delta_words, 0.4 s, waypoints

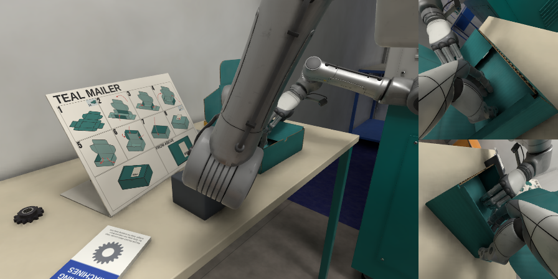R 227 318 934, -39 88 27, -68 -7 -73, 43, tips 14 23 134, 25 82 135, 7 83 135, -11 80 131. L 136 352 796, -13 98 17, -72 2 -69, 31, tips 15 -27 134, 25 -74 135, 6 -74 135, -11 -75 131. Base. Camera 372, 0 36 93, 100 1 0

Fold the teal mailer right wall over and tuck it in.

R right 2 down 8 away 4 tipaway 4 cw 3 tipright 4 close 10t500507499i500494500m500496500r500496500 L down 12 near 1 tipnear 1 tipleft 1 open 9t500499500i504482502m500499500r500499500 B500500500
